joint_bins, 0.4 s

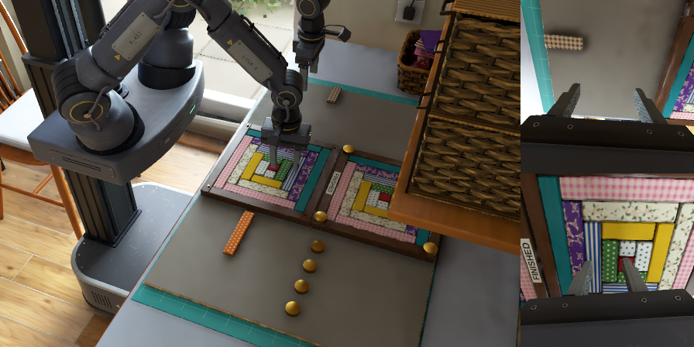R joints -41 57 -29 93 8 42 100, 480 -35 799, 0 -1 -100, -99 -11 0, 44. L joints -13 30 -20 106 -15 46 6, 447 242 868, 0 0 -100, 0 -100 0, 79. Torso joints 470. Camera 785 -948 1716, -27 66 -70, 93 37 -1

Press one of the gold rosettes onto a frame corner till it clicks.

150 114 139 116 106 144 68 103 128 128 128 128 128 128 128 184 128
